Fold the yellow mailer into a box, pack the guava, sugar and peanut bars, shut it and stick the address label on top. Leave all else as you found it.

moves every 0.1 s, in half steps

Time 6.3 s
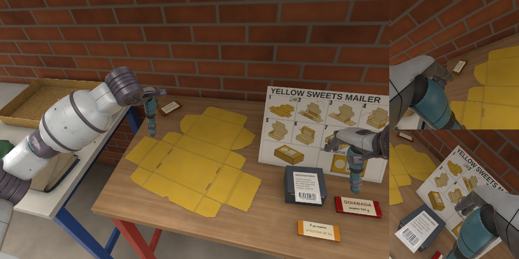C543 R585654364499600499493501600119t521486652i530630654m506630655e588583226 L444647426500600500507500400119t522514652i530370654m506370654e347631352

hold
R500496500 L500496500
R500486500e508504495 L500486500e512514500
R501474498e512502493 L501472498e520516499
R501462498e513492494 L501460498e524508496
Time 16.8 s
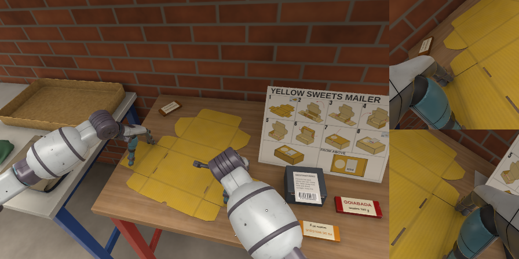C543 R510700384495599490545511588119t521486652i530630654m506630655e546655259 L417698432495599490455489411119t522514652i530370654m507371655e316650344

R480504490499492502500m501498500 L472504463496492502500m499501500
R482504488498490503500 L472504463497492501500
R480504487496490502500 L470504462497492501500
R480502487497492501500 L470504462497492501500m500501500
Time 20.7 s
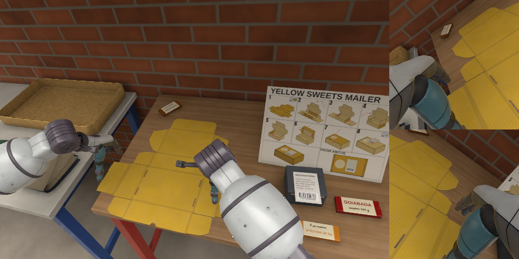C543 R498682376497599488527512595119t521486652i530630654m506629655e550649259 L395681405496599488473488404086t522514652i521370653m509445593e289644333

Ri496500500m500464494
Ri493500499m501437470
Ri493500499m502440451
Rm503466450
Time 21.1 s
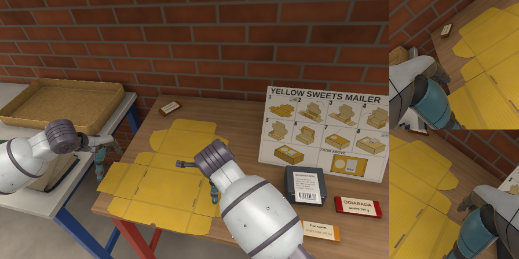C543 R498682376497599488527512595088t521486652i522629653m507559614e550649259 L395681405496599488473488404086t522514652i521370653m509445593e289644333

hold
Rm501498489
Rm500500496
hold
hold
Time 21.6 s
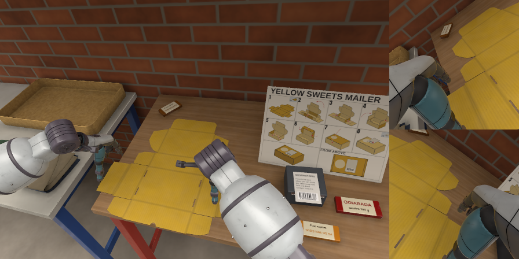C543 R498683376497599488527512595086t521486652i521629653m508555593e550649259 L395681405496599488473488404086t522514652i521370653m509445593e289644333

hold
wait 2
R469504530t500503501i500490502 L524508463510504495500t500497501i500510502
R437506561502498501500t500506501i500488502 L547514428523506491500t500494501i500512502
R418508578504496505500t500509501e445522578 L560520408529510488500t500491501i500510501
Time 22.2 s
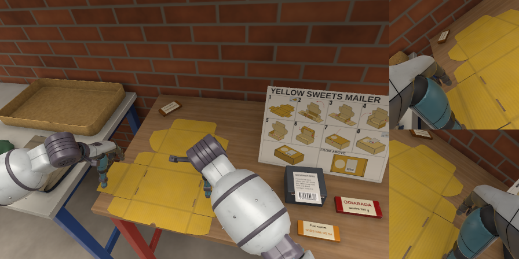C543 R490683384496599489526512596075t522491653i521619654m508555593e546651266 L402683396500600498471498404075t522509653i521381654m509445593e288647330

R421506578511494509500t500510500i500494500e451520561 L558518411532510487500t500490500i500506500
R423508574518492516500t500505500i500495500e456526538 L559520409535510487500t500490500i500505500
R427512569522490521500t500505500 L561520409535510487500t500494501i500508501m500500499
R437512561520492520500i500498500 L560518410536512485500t500499500i500502500m500500501
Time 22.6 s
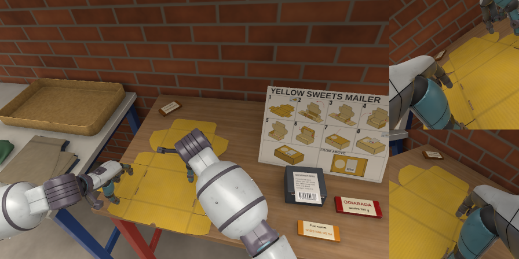C543 R474685399485599499520504598064t522500653i522613655m508555593e536656276 L414686379510597522465524409061t522498654i521389655m509445592e286657320

R449516550516494515500t500508501i500493501m500500498 L559522409536512485500t500497500i500503500m500500501
R469512530t500503500i499500500m501500500 L559524409536512485500i500503500e509560439
Ri500502500 L556526413535510487500t500495500i500505500e516560439
Rm500500501 L549532427524506492500t500493500i500507498e519554448
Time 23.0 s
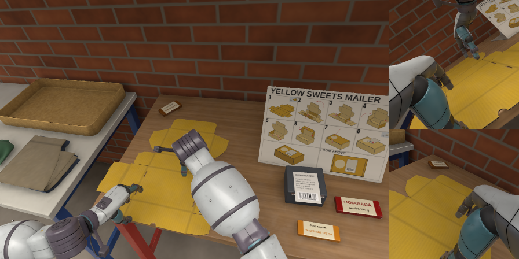C543 R469687405480598503518500598060t522504653i521613655m509555593e531660278 L425690363521588543462548421055t522494653i522393655m509445593e288669309

L539540444510504495500t500492499i501509492
L523528472t500491493i502509487
Lt501489485i502508484
L500502500500500500500t502490483i501503492
